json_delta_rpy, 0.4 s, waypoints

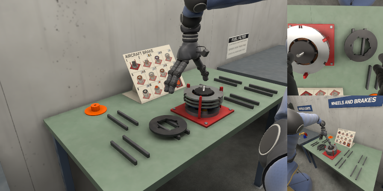R 389 -589 169, -1 2 -100, 55 84 1, 152, tips 0 -106 167, 15 109 166, -15 105 169. Base. Camera 244 291 513, 34 -85 -41, -94 -35 -4

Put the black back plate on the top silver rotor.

{"arm": {"position": {"x": 46.7, "y": 83.8, "z": -7.8}, "rotation": {"roll": 0.3, "pitch": -0.9, "yaw": -1.6}, "thumb": {"thumb_x": 0.0, "thumb_y": 0.3, "thumb_z": 0.3}, "index": {"index_x": 0.0, "index_y": -4.4, "index_z": 3.5}, "middle": {"middle_x": 0.0, "middle_y": -0.2, "middle_z": 0.2}}}
